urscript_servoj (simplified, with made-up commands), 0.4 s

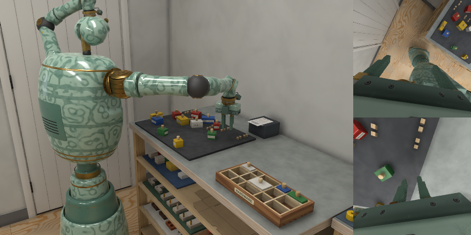R joints 105 71 -109 83 122 -95 29, 475 -505 101, -1 -2 -100, 19 -98 2, 26. L joints 168 51 -105 110 -94 142 -172, 287 239 485, 10 0 -100, 1 -100 0, 110. Torso joints 336. Base. Camera -788 -1243 680, 72 60 -34, 64 -77 -1
right: servoj([1.8344, 1.2355, -1.9104, 1.4439, 2.1259, -1.6532, 0.5052])
right: rq_move(194)
left: servoj([2.9307, 0.8869, -1.8362, 1.9161, -1.6402, 2.4769, -3.0054])
left: rq_move(0)
set_torso([0.336])
set_base([0.000, 0.000, 0.0000])

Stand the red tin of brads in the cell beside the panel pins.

right: servoj([1.7677, 0.9245, -1.8535, 1.2557, 2.1649, -1.6547, 0.4211])
